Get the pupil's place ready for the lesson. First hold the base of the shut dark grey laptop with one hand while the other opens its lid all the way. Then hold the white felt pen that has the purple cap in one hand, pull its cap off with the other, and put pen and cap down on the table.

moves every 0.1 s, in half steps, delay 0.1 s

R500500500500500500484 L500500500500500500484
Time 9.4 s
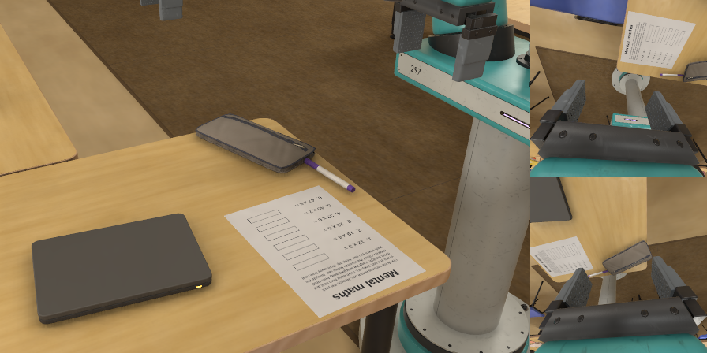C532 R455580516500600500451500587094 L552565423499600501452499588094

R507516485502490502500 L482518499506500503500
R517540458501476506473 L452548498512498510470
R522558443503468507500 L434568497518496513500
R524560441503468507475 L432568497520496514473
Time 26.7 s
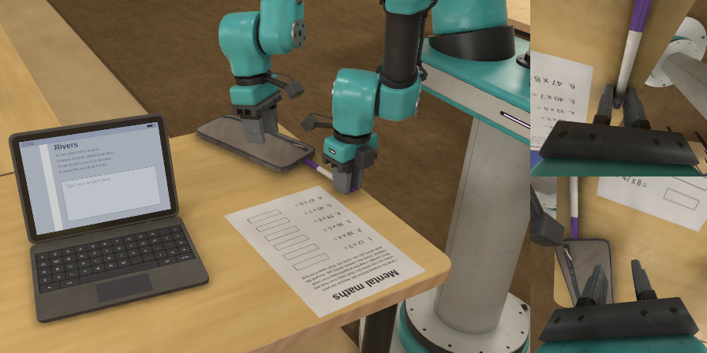C532 R502639512518598488448499414039 L541658498500600500579500561012

hold
L498496500
L498466498500498500500
L496438497500494500500
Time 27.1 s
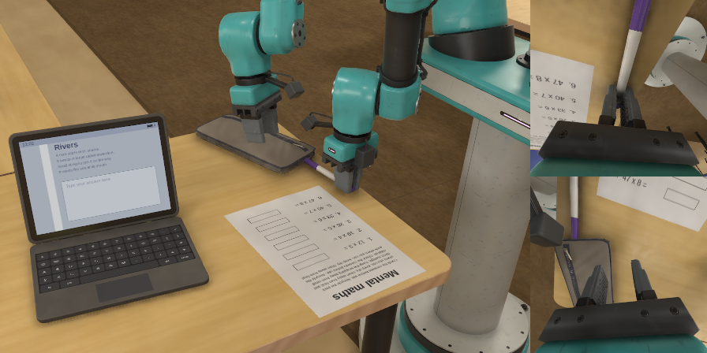C532 R502639512518598488448499414039 L541655498500600501579500562011

L487444492505484505500
L480464488510474512500
L474484485512470514500
L474496485512470514500
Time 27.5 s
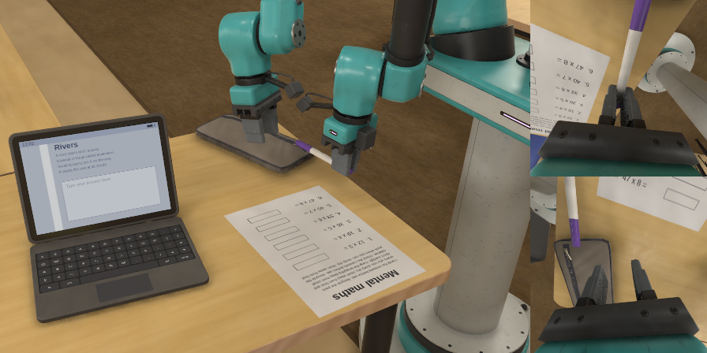C532 R502639512518598488448499414039 L537646496492600506567501574011

L476502484512470512500
L480502485512472512500
L486502489509482508500
L494500497504494503500
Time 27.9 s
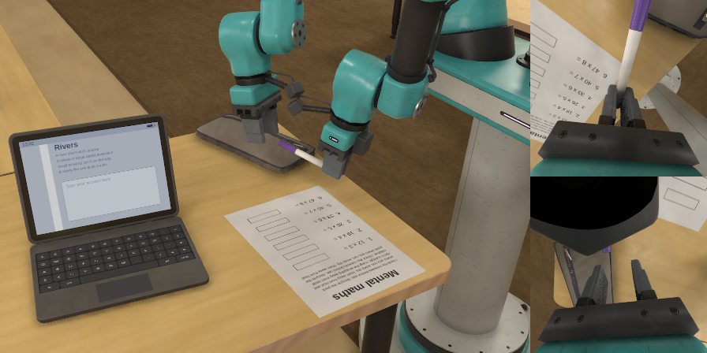C532 R502639512517598488448499414039 L533647493483598511552500585011

L498500500
hold
hold
hold
R529508487500500500491
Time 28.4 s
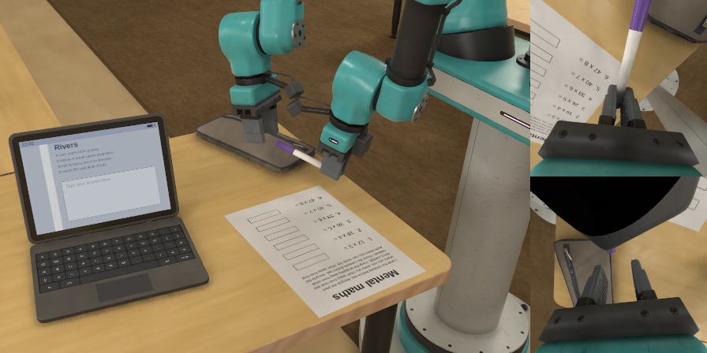C532 R502639512518598488448499414039 L532647493482598511552500586011

R557514473500500500485
R560514471
R544510479500500498500
R526506488
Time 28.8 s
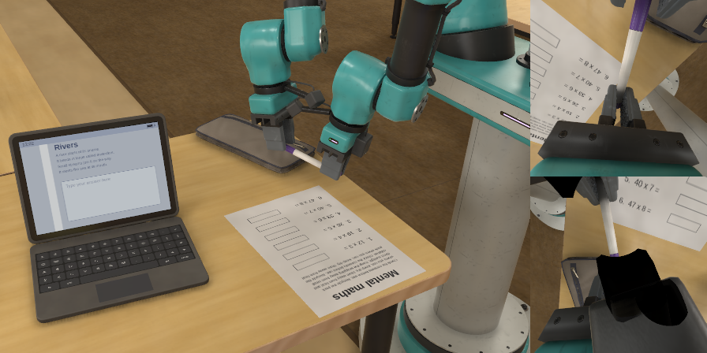C532 R512642507518598489448500414024 L532647493482598511552500586011

hold
hold
R500500500500500500476
hold
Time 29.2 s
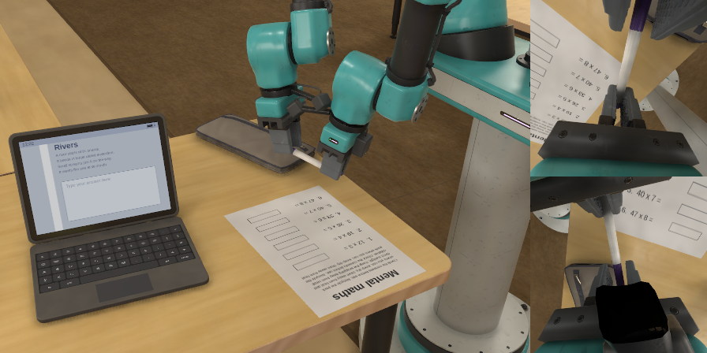C532 R514642506518598489448500414019 L532647493482598511552500586011

hold
hold
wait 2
R495500503
R491498505
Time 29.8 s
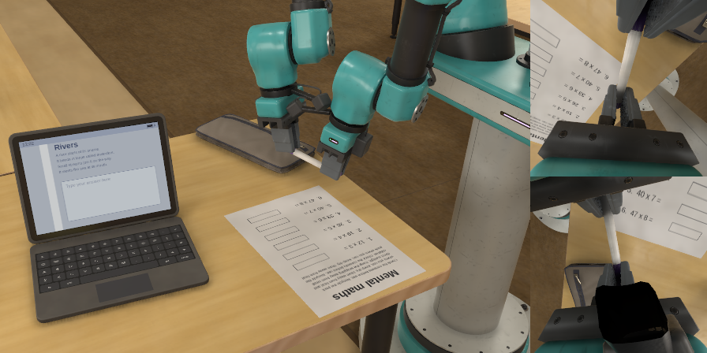C532 R514642506518598489448500414011 L532647493482598511552500586011

R484496510
R482494511
R475494514
R471492517
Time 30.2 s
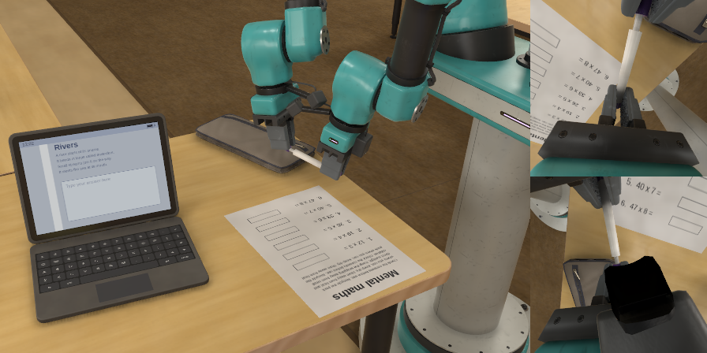C532 R511641508518598489448500414011 L532647493482598511552500586011

R471492517
R473494516
R484498510
hold
